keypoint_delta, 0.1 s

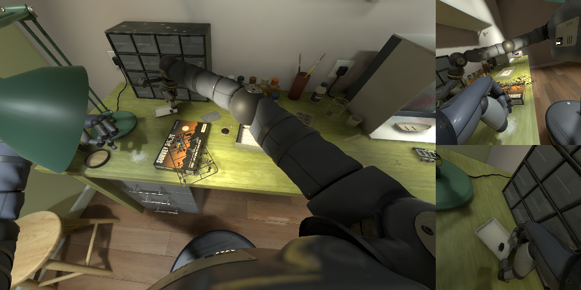R -223 422 573, 4 100 -5, -58 7 81, 33, tips 16 14 108, 16 80 109, 6 43 74, -10 40 66, -21 39 59. L -326 356 279, 51 81 -28, -85 43 -30, 0, tips 21 -44 80, 17 -47 124, 6 -43 74, -10 -40 66, -22 -39 60. Camera 466, 0 78 62, 100 0 0

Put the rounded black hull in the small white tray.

R515474481486504518492495511t500500500i500499501m500500500r500500499l499500500 L500500500t500500500i500500500m500500500r500501501l500500500
